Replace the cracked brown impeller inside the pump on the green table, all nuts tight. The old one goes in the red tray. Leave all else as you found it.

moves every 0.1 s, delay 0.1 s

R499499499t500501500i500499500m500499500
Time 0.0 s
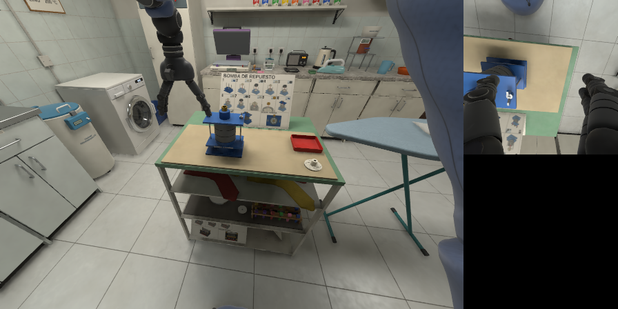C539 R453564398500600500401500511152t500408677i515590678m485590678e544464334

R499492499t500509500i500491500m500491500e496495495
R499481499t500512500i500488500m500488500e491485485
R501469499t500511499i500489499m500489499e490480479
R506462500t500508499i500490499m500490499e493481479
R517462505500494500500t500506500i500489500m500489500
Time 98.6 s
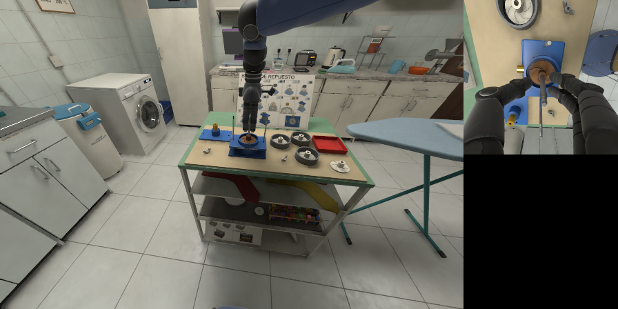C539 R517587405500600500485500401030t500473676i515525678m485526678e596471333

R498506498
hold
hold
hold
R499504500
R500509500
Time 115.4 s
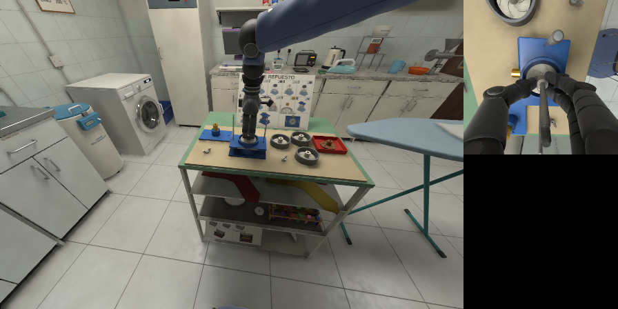C539 R517596404500600500485500401009t500483676i515515678m485515678e595473335

hold
hold
R500499499t500507497i500494497m500496498
Rt500502499i500498499m500498499
R499498499t500499500i500501500m500501500
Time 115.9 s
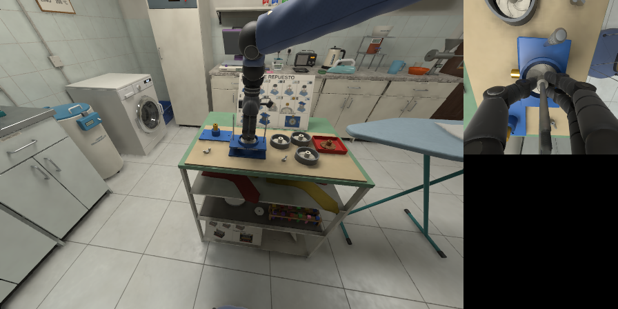C539 R517596405500600500485500401010t500483676i515515678m485515678e595473335

R499497499t500498500i500502500m500502500
R499489499t500497500i500503500m500503500
R499477499t500496500i500504500m500504500
R499463499t500495500i500506500m500506500
R498454499t500497500i500504500m500504500
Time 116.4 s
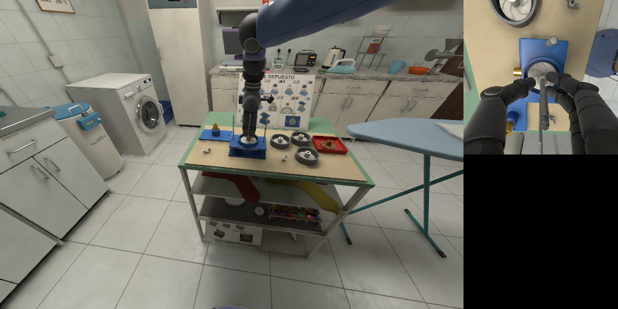C539 R517588404500600500485500401020t500477677i515520678m485520678e595469331

R498447499e491476481
R498446498e488475480
R498450499e488478483
R499459499t500496500i500504500m500504500e489483487
R502467500t500488500i500513500m500513500e491487489
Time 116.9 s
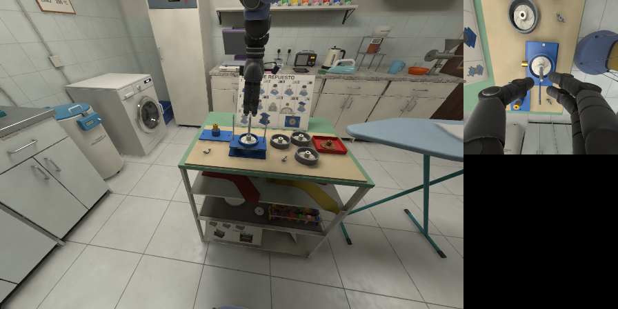C539 R517562405500600500485500401025t500475677i515523678m485523678e591457322

R505475501t500480500i500520500m500520500
R512484503t500475500i500525500m500525500
R519494504t500474500i500527500m500527500
R522502505t500478500i500523500m500523500
R523507505
